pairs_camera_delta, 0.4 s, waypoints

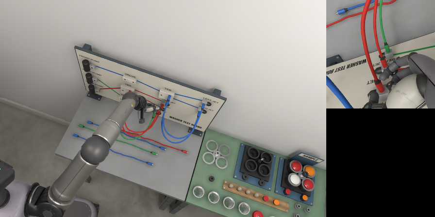R -19 7 1319, 90 8 43, -44 15 89, 13, tips 15 22 90, 15 58 92, 5 37 62, -8 34 55. Base. Camera 1443, 11 -43 -89

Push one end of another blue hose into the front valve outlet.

position x=-15 y=+78 z=-57 rotation rx=+9.3 ry=+10.2 rz=+24.1 grip=+1 thumb thumb_x=+0 thumb_y=+0 thumb_z=+0 index index_x=+0 index_y=+0 index_z=+0 middle middle_x=+0 middle_y=+0 middle_z=+0 ring ring_x=+0 ring_y=+0 ring_z=+0 | base forward=+0 left=+0 turn_left=+0.0
